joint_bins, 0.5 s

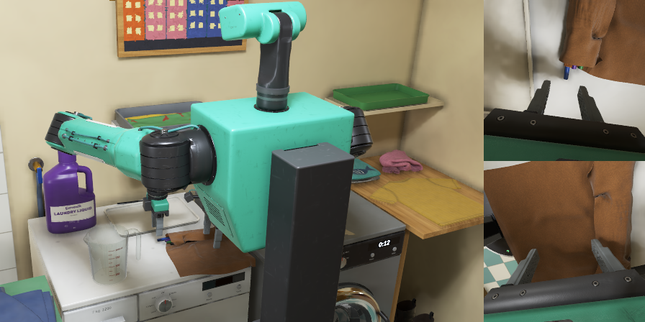R joints 53 31 -86 108 55 -80 -6, 458 -66 50, 2 9 -100, 99 -11 1, 86. L joints 85 19 -121 89 80 -56 -22, 580 74 56, 7 0 -100, -99 12 -7, 45. Torso joints 803. Base. Camera -1005 691 991, 80 -47 -38, -49 -87 5

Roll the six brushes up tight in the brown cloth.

127 127 128 126 130 129 127 199 127 129 129 126 131 128 123 105 128 128 128 128
